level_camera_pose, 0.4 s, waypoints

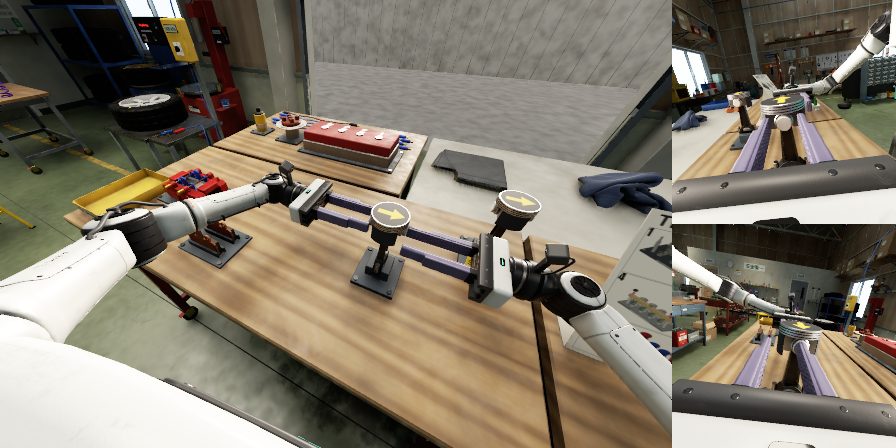R 148 334 300, -90 0 44, 44 0 90, 44. L 70 334 370, 90 0 -44, -44 -1 -90, 44. Base. Head 19 44. Camera 508, 0 69 72, 100 0 0
R537583325410500544544500590044 L518583342590500456456499410044 B500500500 E500500

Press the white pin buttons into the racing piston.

L515583341590500456456493410044
